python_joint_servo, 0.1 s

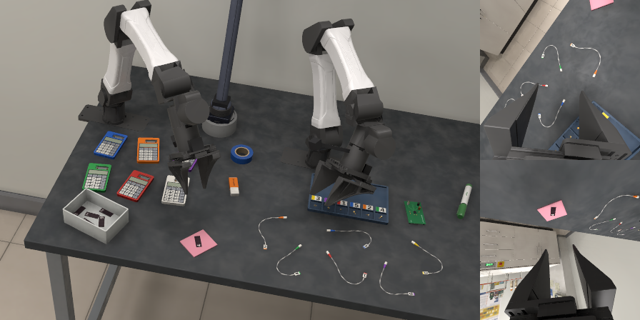R joints 44 17 88 33 91 2, 405 33 138, 49 44 -75, -66 75 1, 45. L joints -33 -26 138 45 62 91, 321 326 120, 55 -21 -81, -77 -51 -39, 75. Camera 1523 299 1245, -74 -11 -66, -22 97 9
right.servo_j([0.773, 0.303, 1.534, 0.582, 1.595, 0.040])
right.gripper.move(0.045)
left.servo_j([-0.571, -0.461, 2.413, 0.779, 1.078, 1.588])
left.gripper.move(0.075)

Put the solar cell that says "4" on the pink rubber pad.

right.servo_j([0.773, 0.303, 1.554, 0.582, 1.595, 0.040])
